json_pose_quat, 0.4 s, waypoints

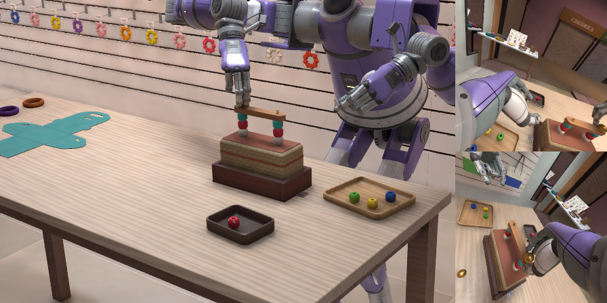R 539 6 205, 0 0 -100, 74 67 0, 29, tips 15 25 124, 24 69 126, 6 69 125, -10 40 65. L 512 260 226, 30 -76 -57, -93 -37 0, 22, tips 15 -21 124, 15 -73 125, 6 -43 74, -10 -40 66. Base. Camera 1856 1077 736, -71 -60 -36, -63 77 -5
{"right": {"position": [0.539, 0.006, 0.205], "rotation": [0.001, 0.404, 0.915, 0.000], "gripper": 0.029, "thumb": [0.015, 0.025, 0.124], "index": [0.024, 0.069, 0.126], "middle": [0.006, 0.069, 0.125], "ring": [-0.010, 0.040, 0.065]}, "left": {"position": [0.512, 0.260, 0.226], "rotation": [0.261, 0.733, -0.497, 0.383], "gripper": 0.022, "thumb": [0.015, -0.021, 0.124], "index": [0.015, -0.073, 0.125], "middle": [0.006, -0.043, 0.074], "ring": [-0.010, -0.040, 0.066]}, "base": [0.000, 0.000, 0.000]}

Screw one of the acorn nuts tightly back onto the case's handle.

{"right": {"position": [0.541, 0.006, 0.205], "rotation": [-0.002, 0.013, 1.000, 0.000], "gripper": 0.013, "thumb": [0.015, 0.032, 0.124], "index": [0.024, 0.062, 0.125], "middle": [0.006, 0.062, 0.125]}, "left": {"position": [0.512, 0.261, 0.226], "thumb": [0.015, -0.022, 0.124], "index": [0.015, -0.072, 0.125], "middle": [0.006, -0.044, 0.074], "ring": [-0.010, -0.040, 0.065]}}
